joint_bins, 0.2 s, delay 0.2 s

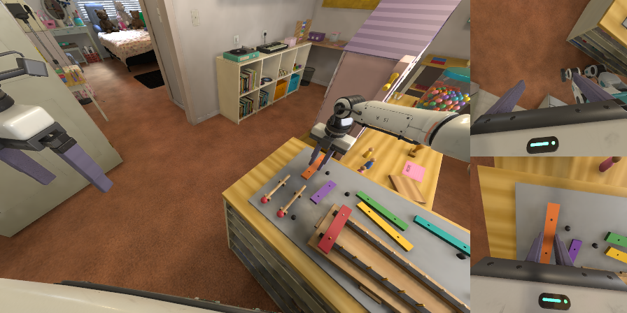R joints 89 26 -109 52 -78 74 65, 609 -263 45, 0 0 -100, -65 -76 0, 27. L joints 128 88 -101 128 109 -110 43, 293 372 259, 0 0 -100, 0 -100 0, 128. Torso joints 366. Base. Head 8 47. Camera 150 11 535, 68 9 -73, 13 -99 0

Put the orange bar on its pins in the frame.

143 153 126 177 122 131 149 1 128 128 128 128 128 128 128 255 128 128 128 128 128 128
